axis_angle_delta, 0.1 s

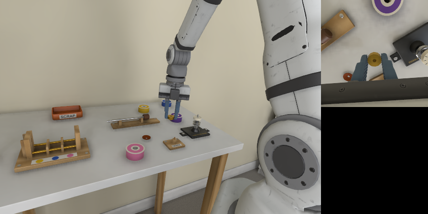R 416 -295 64, 0 0 -100, -87 -49 0, 26. Base. Camera 150 290 324, 45 -83 -34, -86 -50 9

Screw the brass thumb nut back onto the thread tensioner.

position: -2.2 -1.3 3.0; rotation: 0.22 0.23 -0.95 1.6; gripper: 0.0
base: 0.0 0.0 0.0
